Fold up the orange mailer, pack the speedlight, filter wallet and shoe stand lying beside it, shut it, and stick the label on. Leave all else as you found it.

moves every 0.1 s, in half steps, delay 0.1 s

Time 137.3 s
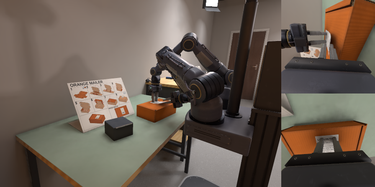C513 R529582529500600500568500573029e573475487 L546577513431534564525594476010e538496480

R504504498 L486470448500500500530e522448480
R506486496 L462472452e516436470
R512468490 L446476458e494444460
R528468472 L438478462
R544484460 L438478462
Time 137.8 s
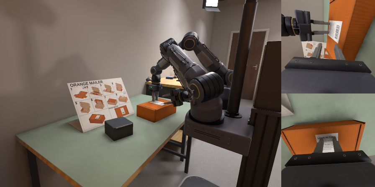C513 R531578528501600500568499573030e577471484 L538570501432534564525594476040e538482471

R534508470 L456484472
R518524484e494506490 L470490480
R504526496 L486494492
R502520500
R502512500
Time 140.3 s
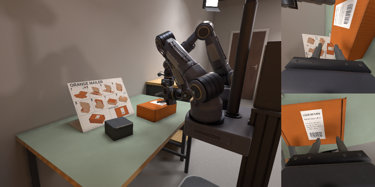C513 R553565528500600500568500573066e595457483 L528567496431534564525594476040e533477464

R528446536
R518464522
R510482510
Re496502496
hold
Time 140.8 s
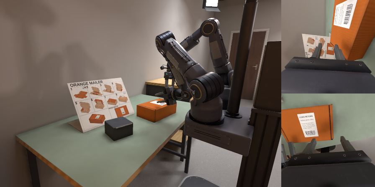C513 R557557534500600501568499573080e600454485 L528567496431534564525594476040e533477464

hold
hold
hold
L480480496500500500520
L458460494
L450450492
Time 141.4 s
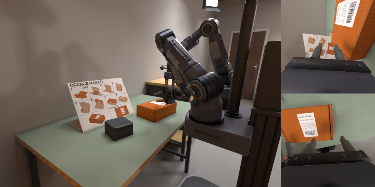C513 R557557533501600501568499573080e600454484 L524563495431534564525594476040e531471456

L454452492
L466464494
L478476496e494480452
L490488500e494492476
L498496500
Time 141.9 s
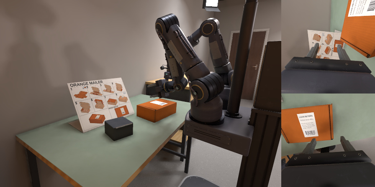C513 R557557533501600501568499573080e600454484 L515554494432535564525594476060e530462439

hold
hold
L502498498
hold
hold
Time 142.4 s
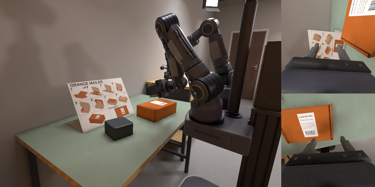C513 R557557533501600501568499573080e600454484 L515554494432534564525594476060e530462439

hold
hold
hold
hold
hold
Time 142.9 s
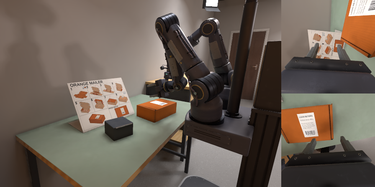C513 R557557533501600501568499573080e600454484 L515554494432534564525594476060e530462439

done
